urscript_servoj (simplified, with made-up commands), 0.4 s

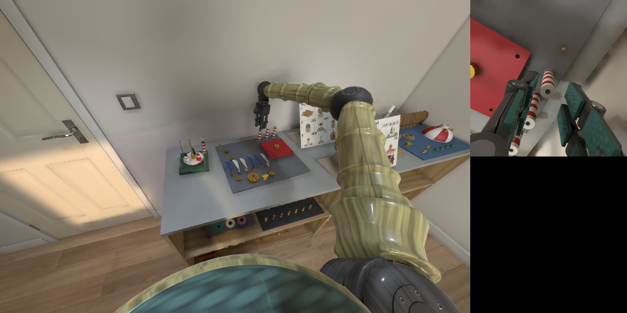R joints 105 44 57 59 111 78 89, 926 -513 935, -1 0 -100, 98 19 -1, 36. Torso joints 633. Base. Head -21 42. Camera 128 -30 1487, 69 -26 -68, -35 -94 0
servoj([1.8284, 0.7623, 0.9998, 1.0310, 1.9359, 1.3539, 1.5520])
rq_move(173)
set_torso([0.633])
set_base([0.000, 0.000, 0.0000])
set_head([-0.3587, 0.7410])

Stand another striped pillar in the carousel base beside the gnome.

servoj([1.7937, 0.7605, 0.9950, 1.0291, 1.9335, 1.3161, 1.5520])
